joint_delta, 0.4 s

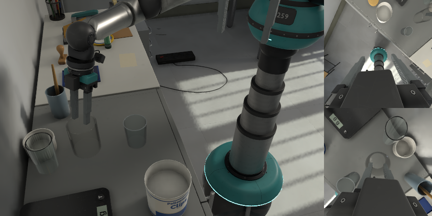R joints 64 45 -51 56 63 -81 3, 552 -383 126, 24 -1 -97, 0 -100 1, 31. L joints 128 10 -102 73 -53 97 -118, 401 -22 410, 0 0 -100, 0 -100 0, 80. Torso joints 294. Camera 961 126 686, -65 -39 -65, -51 86 0

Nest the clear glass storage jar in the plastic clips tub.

R494493500484498513491500
